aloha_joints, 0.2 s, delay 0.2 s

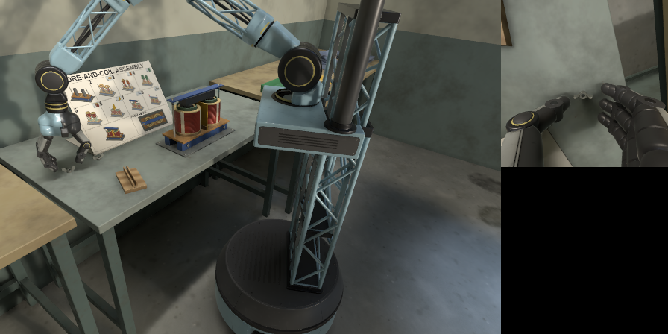R joints 5 57 28 88 -34 39 -2, 804 185 830, 6 5 -100, 77 63 8, 51, tips 0 -38 176, 30 37 178, 0 37 178, -30 37 178. Torso joints 534. Base. Camera 137 994 1394, 4 -85 -53, -99 -10 8
[0.085, 0.991, 0.481, 1.539, -0.593, 0.684, -0.037, 0.34, 0.000, -0.038, 0.176, 0.030, 0.037, 0.178, 0.000, 0.037, 0.178, -0.030, 0.037, 0.178, 0.534, 0.000, 0.000, 0.000]

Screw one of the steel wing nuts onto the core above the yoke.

[0.076, 1.016, 0.466, 1.539, -0.604, 0.657, -0.036, 0.34, 0.000, -0.039, 0.176, 0.030, 0.036, 0.178, 0.000, 0.037, 0.178, -0.030, 0.036, 0.178, 0.534, 0.000, 0.000, 0.000]
